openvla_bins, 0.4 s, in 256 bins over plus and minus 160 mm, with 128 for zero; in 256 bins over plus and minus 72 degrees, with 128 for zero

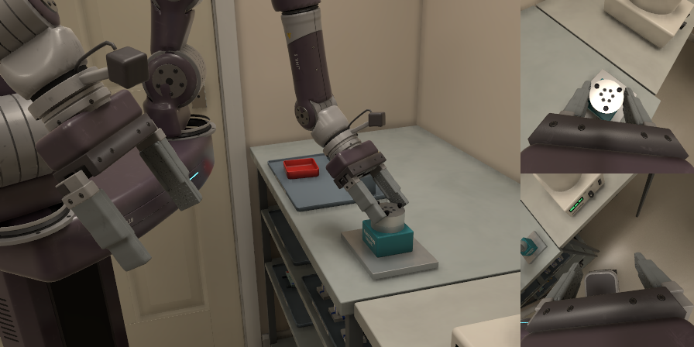R -95 47 488, 53 81 23, -33 45 -83, 94. L 224 61 898, 54 80 -26, -74 30 -61, 58. Base. Camera 503, -7 -92 -38

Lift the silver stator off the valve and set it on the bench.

128 128 128 128 128 128 255 128 123 126 128 128 128 130 128 128 128
